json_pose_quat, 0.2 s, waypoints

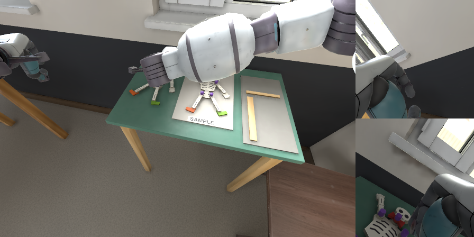R 827 38 55, 43 -11 -89, 86 -24 45, 0, tips 30 55 100, 26 59 154, 8 54 93. L 668 462 169, 36 21 -91, -79 -45 -42, 8, tips 25 -38 133, 26 -79 136, 9 -54 93. Base. Camera 253 1 473, 59 1 -81, 2 -100 0
{"right": {"position": [0.827, 0.038, 0.055], "rotation": [0.181, 0.773, 0.591, 0.142], "gripper": 0.000, "thumb": [0.030, 0.055, 0.100], "index": [0.026, 0.059, 0.154], "middle": [0.008, 0.054, 0.093]}, "left": {"position": [0.668, 0.462, 0.169], "rotation": [0.187, -0.844, 0.491, -0.105], "gripper": 0.008, "thumb": [0.025, -0.038, 0.133], "index": [0.026, -0.079, 0.136], "middle": [0.009, -0.054, 0.093]}, "base": [0.000, 0.000, 0.000]}

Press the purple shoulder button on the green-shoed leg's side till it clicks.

{"right": {"rotation": [0.180, 0.774, 0.590, 0.140], "index": [0.025, 0.059, 0.153], "middle": [0.008, 0.054, 0.094]}, "left": {"gripper": 0.009}}
